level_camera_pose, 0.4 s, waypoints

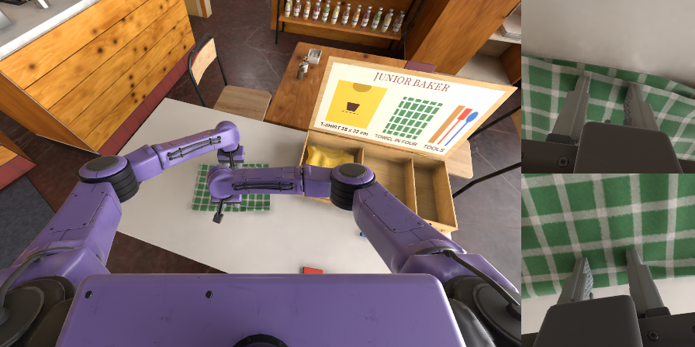R -111 715 278, 0 100 7, 100 0 0, 37. L -110 715 435, -1 100 0, 100 1 0, 37. Base. Head 0 60. Camera 730, 0 87 50, 100 0 0
R472679320500600507600500500037 L473679359499600500600501500037 B500500500 E500500

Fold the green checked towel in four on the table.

R472679320500600507600500500034 L472679359499600500600501500034 E500499
